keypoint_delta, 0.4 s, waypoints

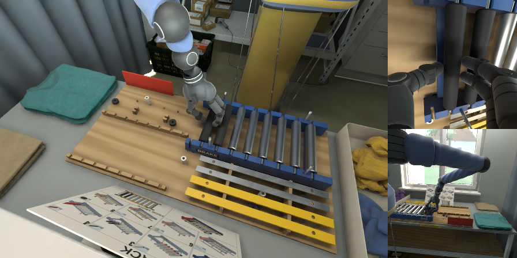R 60 577 467, 31 94 -11, 89 -33 -30, 30, tips 0 -27 176, 15 25 178, -15 26 178. Base. Camera 653, 0 81 59, 100 0 0

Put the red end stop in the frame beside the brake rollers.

R462449535499500498488504492t500498501i500494501m500494501 B500500500
